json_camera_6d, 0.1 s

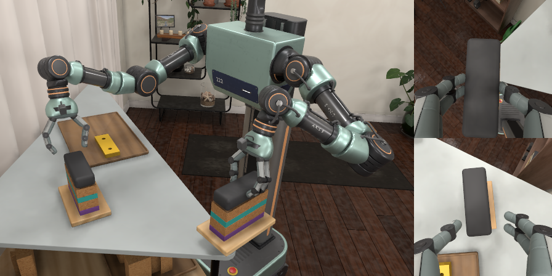R -424 23 1057, 11 97 20, -88 19 -44, 72, tips 0 -45 145, 12 44 146, -12 44 146. L 94 123 906, -31 92 24, -66 -39 65, 51, tips 0 33 144, 12 -35 146, -12 -35 147. Base. Camera 1546, 5 -87 -48
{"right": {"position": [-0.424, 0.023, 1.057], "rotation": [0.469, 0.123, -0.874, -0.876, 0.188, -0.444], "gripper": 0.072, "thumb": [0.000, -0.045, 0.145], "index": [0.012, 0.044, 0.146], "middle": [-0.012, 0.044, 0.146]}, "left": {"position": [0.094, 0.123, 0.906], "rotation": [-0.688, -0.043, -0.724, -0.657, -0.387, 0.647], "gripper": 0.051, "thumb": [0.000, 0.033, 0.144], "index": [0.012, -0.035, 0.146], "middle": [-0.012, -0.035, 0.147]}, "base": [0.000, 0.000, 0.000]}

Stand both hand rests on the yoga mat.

{"right": {"position": [-0.397, 0.039, 1.035], "rotation": [0.500, 0.113, -0.859, -0.857, 0.206, -0.472], "gripper": 0.073, "thumb": [0.000, -0.045, 0.145], "index": [0.012, 0.044, 0.146], "middle": [-0.012, 0.044, 0.146]}, "left": {"position": [0.094, 0.121, 0.906], "rotation": [-0.688, -0.044, -0.724, -0.657, -0.386, 0.648], "gripper": 0.036, "thumb": [0.000, -0.006, 0.128], "index": [0.012, -0.002, 0.136], "middle": [-0.012, -0.001, 0.136]}, "base": [0.000, 0.000, 0.000]}
